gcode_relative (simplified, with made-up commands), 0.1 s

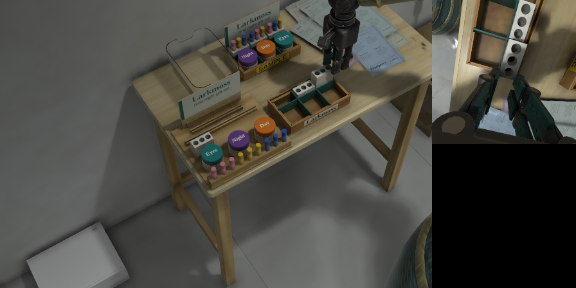R 784 -109 92, -1 0 -100, 99 16 -1, 25. Camera -190 521 1324, 56 -16 -81, -35 -93 -6

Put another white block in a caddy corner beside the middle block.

G91 G1 X0.1 Y-0.1 Z-2.7 A0.0 B0.0 C0.0 S15.6
